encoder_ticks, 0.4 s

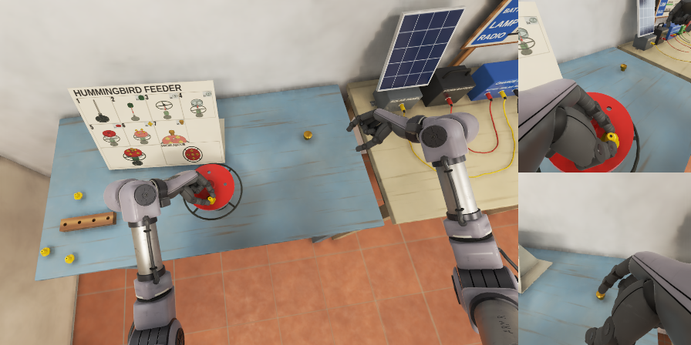R joints 10 37 102 65 -71 23, 521 -331 228, -9 62 -78, 99 0 -11, 32, tips 15 14 125, 23 78 126, 5 44 74, -11 40 66, -27 38 59. L joints 5 -1 109 42 -94 -2, 430 106 155, -36 -51 -78, -88 46 11, 3, tips 14 -33 124, 21 -56 126, 5 -45 62, -12 -43 56, -28 -40 51. Torso joints 618. Base. Camera 215 -8 855, 36 -5 -93, -15 -99 0
2161,2473,3214,2792,1240,2312,32,15,14,125,23,78,126,5,44,74,-11,40,66,-27,38,59,2109,2038,3286,2530,980,2028,3,14,-33,124,21,-56,126,5,-45,62,-12,-43,56,-28,-40,51,618,0,0,2048

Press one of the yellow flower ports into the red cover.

2160,2474,3216,2793,1241,2313,32,15,13,125,23,78,126,5,44,74,-12,40,65,-27,38,59,2095,2040,3267,2531,1006,2006,0,16,-46,120,20,-40,119,5,-45,63,-12,-43,56,-28,-40,51,617,0,0,2048
